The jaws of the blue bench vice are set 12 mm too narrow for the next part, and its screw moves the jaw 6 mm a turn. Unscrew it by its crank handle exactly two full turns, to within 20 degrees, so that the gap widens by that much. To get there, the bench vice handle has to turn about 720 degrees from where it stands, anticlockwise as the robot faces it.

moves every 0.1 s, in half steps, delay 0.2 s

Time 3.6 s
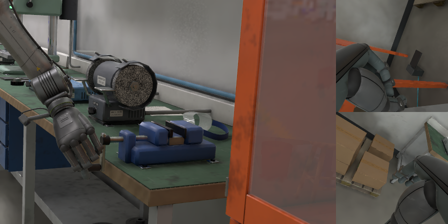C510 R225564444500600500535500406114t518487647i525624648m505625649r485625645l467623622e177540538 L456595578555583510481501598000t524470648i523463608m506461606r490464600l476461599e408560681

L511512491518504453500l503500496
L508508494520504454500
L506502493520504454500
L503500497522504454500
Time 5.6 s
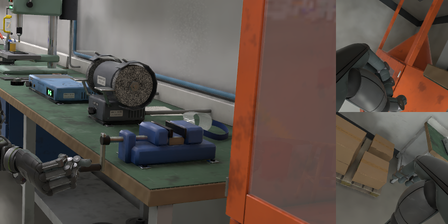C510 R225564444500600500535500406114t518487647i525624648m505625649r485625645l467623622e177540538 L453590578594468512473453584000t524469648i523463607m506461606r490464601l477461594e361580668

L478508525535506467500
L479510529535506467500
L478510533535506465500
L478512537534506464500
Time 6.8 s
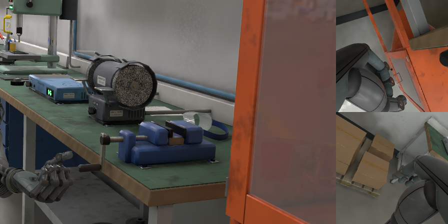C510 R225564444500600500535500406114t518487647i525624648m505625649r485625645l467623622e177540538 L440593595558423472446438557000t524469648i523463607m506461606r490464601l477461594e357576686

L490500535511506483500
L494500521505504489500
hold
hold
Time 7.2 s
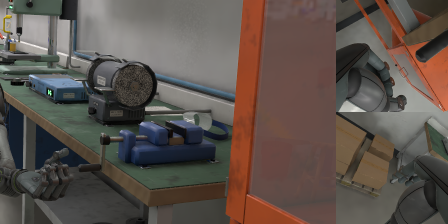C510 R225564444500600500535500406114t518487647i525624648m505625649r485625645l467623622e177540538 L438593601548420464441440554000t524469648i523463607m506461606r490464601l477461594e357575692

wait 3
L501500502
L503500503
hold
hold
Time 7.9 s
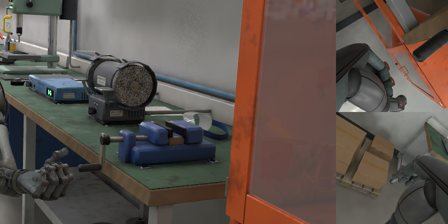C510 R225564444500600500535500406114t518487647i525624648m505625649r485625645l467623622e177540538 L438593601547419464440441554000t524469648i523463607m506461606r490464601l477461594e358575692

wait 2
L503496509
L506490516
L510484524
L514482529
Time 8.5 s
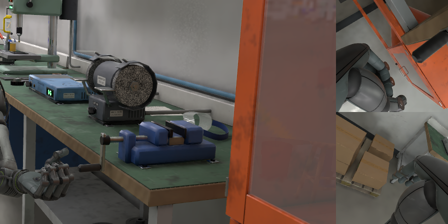C510 R225564444500600500535500406114t518487647i525624648m505625649r485625645l467623622e177540538 L439593602547419464440441554000t524469648i523463607m506461606r490464601l477461594e358574693

L520486531
L527490529502502501500
L538492528
L547496531
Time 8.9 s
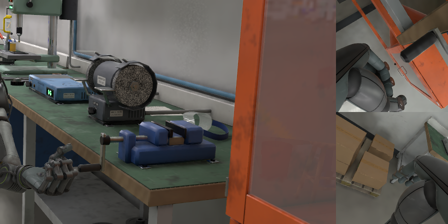C510 R225564444500600500535500406114t518487647i525624648m505625649r485625645l467623622e177540538 L441590606547420463440441554000t524469648i523463607m506461606r490464601l477461594e361572697

L557498534
L559500534
L555500531
L549500525
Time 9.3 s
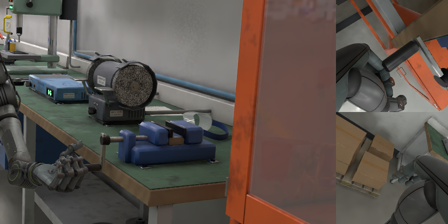C510 R225564444500600500535500406114t518487647i525624648m505625649r485625645l467623622e177540538 L449590610546420462441440554000t524469648i523463607m506461606r490464601l477461594e368570700

L544504505
L541508481
L540498458
L538482442t497498499
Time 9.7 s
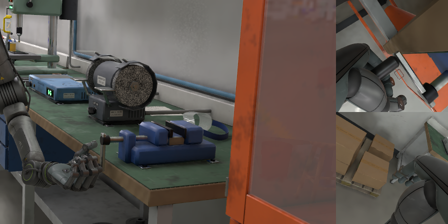C510 R225564444500600500535500406114t518487647i525624648m505625649r485625645l467623622e177540538 L457590613546420462441440554000t524469648i523463607m506461606r490464601l477461594e374569699

L541452431t497497499
L541426426
L536402434
L525390449
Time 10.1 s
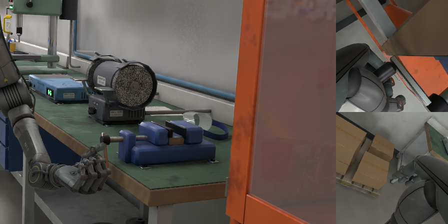C510 R225564444500600500535500406114t518487647i525624648m505625649r485625645l467623622e177540538 L464585603547420462441440554000t522468647i523463607m506461606r490464601l477461594e380569694

L512380472
L499376496498500499500
L484380525
L470388552
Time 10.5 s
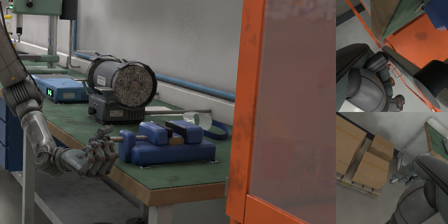C510 R225564444500600500535500406114t518487647i525624648m505625649r485625645l467623622e177540538 L468570596546420463440441554000t522468647i523463607m506461606r490464601l477461594e386566697

L457408575
L448430591
L442464604
L438492611
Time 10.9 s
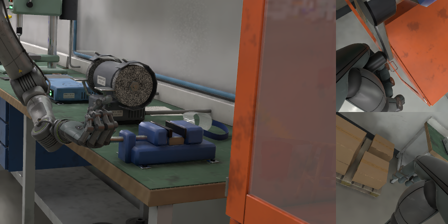C510 R225564444500600500535500406114t518487647i525624648m505625649r485625645l467623622e177540538 L463553604547419463440441554000t522468647i523463607m506461606r490464601l477461594e387557712

L440526610i499501500
L444554604i499502500
R499498502 L453578588i499503499
L462596572
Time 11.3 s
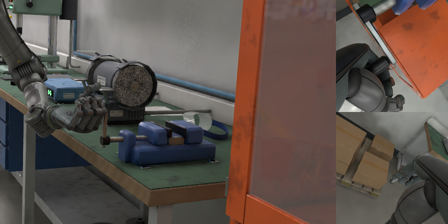C510 R225564444500600500535500406114t518487647i525624648m505625649r485625645l467623622e177540538 L454553621547420463441441554000t521467647i523463608m506461606r490464601l477461594e377551726

L473608548i500502497
L486618525i501501497
L501618498i501500497
L514614475i501499499m500499500
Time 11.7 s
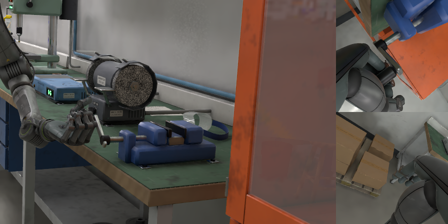C510 R225564444500600500535500406114t518487647i525624648m505625649r485625645l467623622e177540538 L448568633547420463441441554000t521468647i523464607m506461606r490464601l478461594e367554726

L527600450i500499500
L537584430i500498501
L550558408t500498499i499499501
L558530394
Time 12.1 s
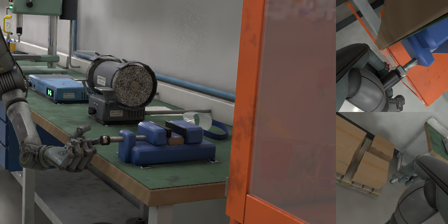C510 R225564444500600500535500406114t518487647i525624648m505625649r485625645l467623622e177540537 L450586628546420463441441554000t521468647i523463607m506460606r490464601l478461594e368564712

L562498389i500501500
L560468390
L554438401
L546416414
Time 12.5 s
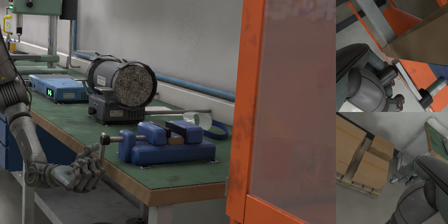C510 R225564444500600500535500406114t518487647i525624648m505625649r485625645l467623622e177540538 L460591610546419463440441554000t522467646i523463607m506460606r490464601l478461594e376569696

L536398434
L524388453
L513380479
L499378502t500499500
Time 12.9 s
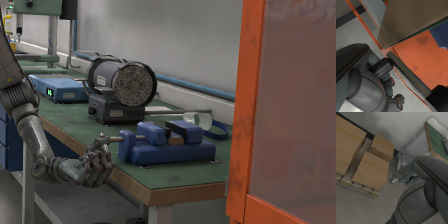C510 R225564444500600500535500406114t518487647i525624648m505625649r485625645l467623622e177540538 L466578598547420463441440554000t522467646i523463607m506460606r490464601l478461594e384568694

L482378532
L467392557
L454416578
L447440595
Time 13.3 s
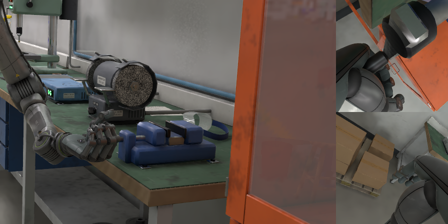C510 R225564444500600500535500406114t518487647i525624648m505625649r485625645l467623622e177540538 L466559599546419463440441554000t522466646i523463607m506460606r490464601l478461594e388562704

L442470606
L440498612
L440532612
L444558604i499501499
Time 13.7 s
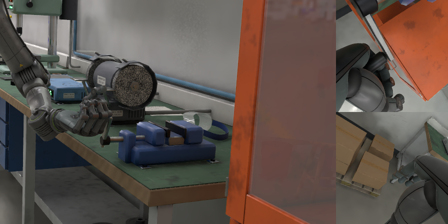C510 R225564444500600500535500406114t518487647i525624648m505625649r485625645l467623622e177540538 L457551615547420463441441554000t522466646i523463608m506460606r490464601l478461594e383553721

L454582586i499502499
L464598566
L477610543
L489618522i501501498
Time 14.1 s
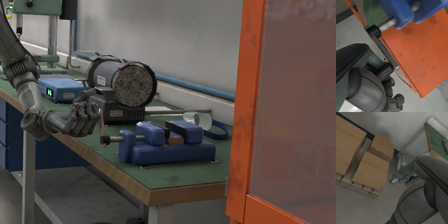C510 R225564444500600500535500406114t518487647i525624648m505625649r485625645l467623622e177540538 L449560629547420463441441554000t522466646i522464608m506460606r490464601l478461594e370552728

L504618495m500501500
L517612472i501500499m501501500
L531598445i500499500
L541580426
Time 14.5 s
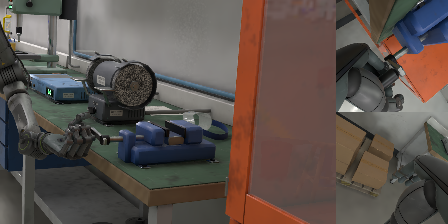C510 R225564444500600500535500406114t518487647i525624648m505625649r485625645l467623622e177540538 L448581631546420463441441554000t522467647i523464607m507461606r490464601l478461594e366560719

L545552417
L545528417m499500500
L537508432t499498499
L528498448
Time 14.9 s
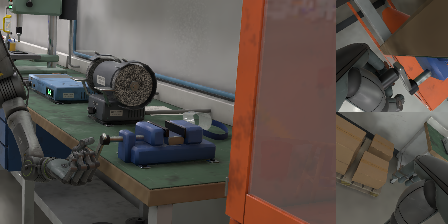C510 R225564444500600500535500406114t518487647i525624648m505625649r485625645l467623622e177540538 L454591621546419463441441554000t522467647i523463607m507461606r490464601l478461594e371568704

L517496470
L509494484t500499500
L504496493
hold
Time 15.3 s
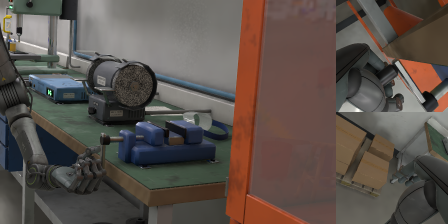C510 R225564444500600500535500406114t518487647i525624648m505625649r485625645l467623622e177540538 L458592613546420463441441554000t521466646i523463607m506461606r490464601l478461594e375569698

Lt500499499
Lt500498499
L494494500t497514502i502463538m499459540r496460539l493469532
L482492499t496521503i502451541m498450543r495453541l490450537
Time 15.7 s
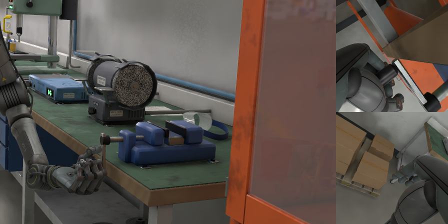C510 R225564444500600500535500406114t518487647i525624648m505625649r485625645l467623622e177540538 L458592612547420463441440554000t522465645i523463607m506461606r490464601l478461594e375569698

L464490496t496525502i501454528m499459528r496456528l491452526
L447492489t499515501i500468507m499477507r500476507l497469505
L435494481t500508500i500479502m500481502r500478503l500480499
L425494472t500506500i500484501m500481501r500481502l500483498
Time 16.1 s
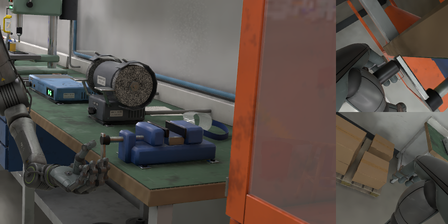C510 R225564444500600500535500406114t518487647i525624648m505625649r485625645l467623622e177540538 L455591611547420463441440554056t518488648i525414648m505414648r485416642l467411631e371570699

R499498502 L424496467t500507500i500488500m500485500r500482501l500487497
L431496467t500509500i500489500m500488500r500487500l500490497
L444498471t500510500i500489500m500489500r500488500l500491496
L458498479t500510500i500491500m500489500r500489500l500491496
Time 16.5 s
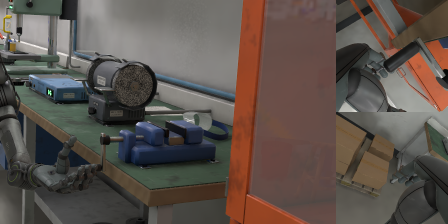C510 R225564444500600500535500406114t518487647i525624648m505625649r485625645l467623622e177540538 L443590607547420463441440554088t518497648i525392650m505392649r485392645l467390628e361572697

L472500488t500510499i500494500m500490500r500490500l499492496
Lt500507499i500494499m500493500r500493500l499494497
Li500495499
Ll500498499
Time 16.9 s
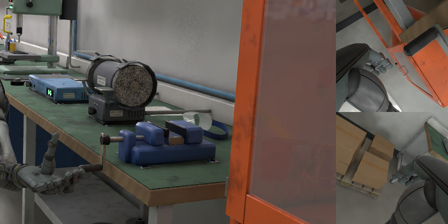C510 R225564444500600500535500406114t518487647i525624648m505625649r485625645l467623622e177540538 L436590603547420463441440554114t518511648i525379649m505378650r485377645l467379624e356573696

hold
hold
hold
hold
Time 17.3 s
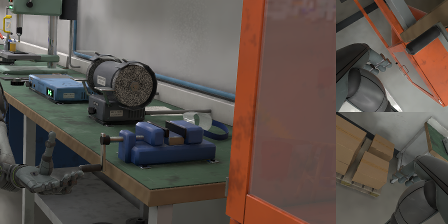C510 R225564444500600500535500406114t518487647i525624648m505625649r485625645l467623622e177540538 L436590603547420463441440554114t518512647i525377649m505376650r485375645l466377622e356573696

hold
hold
hold
hold
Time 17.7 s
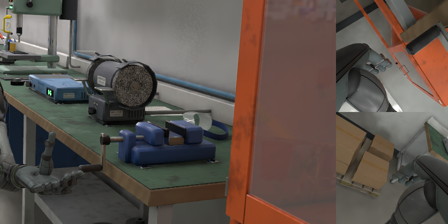C510 R225564444500600500535500406114t518487647i525624648m505625649r485625645l467623622e177540538 L436590603547420463441440554114t518513647i525377649m505376650r485375645l466377622e356573696

hold
hold
hold
hold
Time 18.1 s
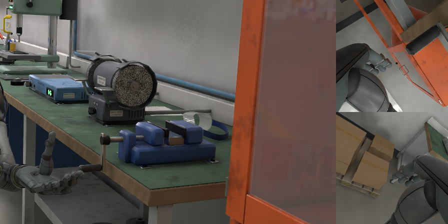C510 R225564444500600500535500406114t518487647i525624648m505625649r485625645l467623622e177540538 L436590603547420463441440554114t518513647i525377649m505376650r485375645l466377622e356573696

hold
hold
hold
hold
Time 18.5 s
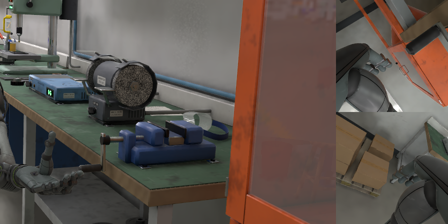C510 R225564444500600500535500406114t518487647i525624648m505625649r485625645l467623622e177540538 L436590603547420463441440554114t518513647i525377649m505376650r485375645l466377622e356573696

done
